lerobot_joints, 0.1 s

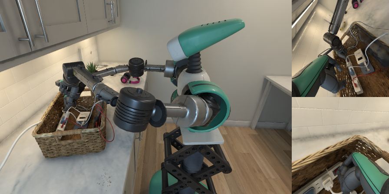R joints 100 5 -104 43 79 -62 94, 721 -31 968, 10 41 -91, 73 -65 -21, 0, tips 21 44 80, 18 44 123, 6 43 74, -10 41 66, -23 39 60. L joints 121 39 -103 86 106 -51 -28, 611 95 1117, 34 13 -93, -40 92 -2, 17, tips 15 -25 124, 15 -69 125, 6 -43 74, -10 -40 66, -22 -39 59. Torso joints 258. Base. Camera 213 736 1494, 6 -88 -47, -100 -7 1
{"right_j1.pos": 100.4, "right_j2.pos": 5.3, "right_j3.pos": -104.2, "right_j4.pos": 42.5, "right_j5.pos": 78.9, "right_j6.pos": -61.7, "right_j7.pos": 94.1, "right_grip.pos": 0, "right_thumb_x.pos": 21.2, "right_thumb_y.pos": 43.9, "right_thumb_z.pos": 80.4, "right_index_x.pos": 18.0, "right_index_y.pos": 44.0, "right_index_z.pos": 123.2, "right_middle_x.pos": 6.2, "right_middle_y.pos": 43.5, "right_middle_z.pos": 74.2, "right_ring_x.pos": -10.1, "right_ring_y.pos": 40.5, "right_ring_z.pos": 66.0, "right_little_x.pos": -22.6, "right_little_y.pos": 38.8, "right_little_z.pos": 59.8, "left_j1.pos": 120.7, "left_j2.pos": 39.3, "left_j3.pos": -103.4, "left_j4.pos": 85.8, "left_j5.pos": 105.7, "left_j6.pos": -51.1, "left_j7.pos": -27.6, "left_grip.pos": 17, "left_thumb_x.pos": 14.9, "left_thumb_y.pos": -24.7, "left_thumb_z.pos": 124.1, "left_index_x.pos": 15.2, "left_index_y.pos": -69.4, "left_index_z.pos": 124.9, "left_middle_x.pos": 6.3, "left_middle_y.pos": -43.3, "left_middle_z.pos": 74.0, "left_ring_x.pos": -9.6, "left_ring_y.pos": -40.1, "left_ring_z.pos": 65.9, "left_little_x.pos": -21.6, "left_little_y.pos": -39.0, "left_little_z.pos": 59.0, "t1.pos": 257.5, "forward.pos": 0.0, "left.pos": 0.0, "turn_left.pos": 0.0}

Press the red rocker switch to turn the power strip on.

{"right_j1.pos": 99.1, "right_j2.pos": 3.3, "right_j3.pos": -104.0, "right_j4.pos": 38.9, "right_j5.pos": 79.2, "right_j6.pos": -61.1, "right_j7.pos": 92.5, "right_grip.pos": 0, "right_thumb_x.pos": 21.6, "right_thumb_y.pos": 44.8, "right_thumb_z.pos": 80.4, "right_index_x.pos": 17.0, "right_index_y.pos": 48.4, "right_index_z.pos": 124.2, "right_middle_x.pos": 6.3, "right_middle_y.pos": 43.4, "right_middle_z.pos": 74.2, "right_ring_x.pos": -10.0, "right_ring_y.pos": 40.6, "right_ring_z.pos": 65.9, "right_little_x.pos": -22.2, "right_little_y.pos": 38.4, "right_little_z.pos": 59.8, "left_j1.pos": 120.4, "left_j2.pos": 39.1, "left_j3.pos": -103.3, "left_j4.pos": 85.1, "left_j5.pos": 106.0, "left_j6.pos": -51.1, "left_j7.pos": -28.2, "left_grip.pos": 17, "left_thumb_x.pos": 14.7, "left_thumb_y.pos": -24.8, "left_thumb_z.pos": 124.0, "left_index_x.pos": 15.0, "left_index_y.pos": -69.0, "left_index_z.pos": 124.9, "left_middle_x.pos": 6.2, "left_middle_y.pos": -43.4, "left_middle_z.pos": 74.1, "left_ring_x.pos": -9.7, "left_ring_y.pos": -40.3, "left_ring_z.pos": 65.0, "left_little_x.pos": -20.7, "left_little_y.pos": -39.0, "left_little_z.pos": 58.3, "t1.pos": 257.1, "forward.pos": 0.1, "left.pos": 0.1, "turn_left.pos": 0.0}
